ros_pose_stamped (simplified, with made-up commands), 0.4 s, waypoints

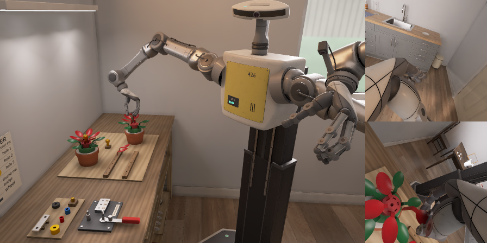R 281 -700 216, 29 24 -93, -83 55 -11, 14, tips 15 31 136, 26 75 136, 6 48 125, -11 67 132. L 456 450 548, 68 -37 -63, -37 -92 13, 104, tips 9 10 133, 25 -112 135, 6 -113 135, -11 -113 131. Base. Camera 986 729 785, -56 -74 -37, -80 60 2
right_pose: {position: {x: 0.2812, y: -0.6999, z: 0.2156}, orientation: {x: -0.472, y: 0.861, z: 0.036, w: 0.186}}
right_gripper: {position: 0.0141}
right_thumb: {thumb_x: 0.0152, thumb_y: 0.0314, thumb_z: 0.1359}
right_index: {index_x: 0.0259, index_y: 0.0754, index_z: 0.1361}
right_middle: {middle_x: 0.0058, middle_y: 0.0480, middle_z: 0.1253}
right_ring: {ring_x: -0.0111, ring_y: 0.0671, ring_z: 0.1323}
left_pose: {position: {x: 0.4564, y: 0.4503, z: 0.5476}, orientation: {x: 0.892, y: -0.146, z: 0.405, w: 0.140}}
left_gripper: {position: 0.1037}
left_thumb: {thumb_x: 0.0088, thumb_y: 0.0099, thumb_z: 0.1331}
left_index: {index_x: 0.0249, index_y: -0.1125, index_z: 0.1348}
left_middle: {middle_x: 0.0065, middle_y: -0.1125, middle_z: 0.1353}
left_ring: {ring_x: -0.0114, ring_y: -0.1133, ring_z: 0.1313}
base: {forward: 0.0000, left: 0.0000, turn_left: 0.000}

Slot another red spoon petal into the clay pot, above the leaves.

right_pose: {position: {x: 0.2811, y: -0.7005, z: 0.1887}, orientation: {x: -0.470, y: 0.861, z: 0.030, w: 0.189}}
right_gripper: {position: 0.0000}
right_thumb: {thumb_x: 0.0161, thumb_y: 0.0384, thumb_z: 0.1346}
right_index: {index_x: 0.0251, index_y: 0.0723, index_z: 0.1357}
right_ring: {ring_x: -0.0114, ring_y: 0.0656, ring_z: 0.1316}
left_pose: {position: {x: 0.4565, y: 0.4501, z: 0.5476}, orientation: {x: 0.892, y: -0.146, z: 0.405, w: 0.140}}
base: {forward: -0.0001, left: 0.0001, turn_left: 0.000}
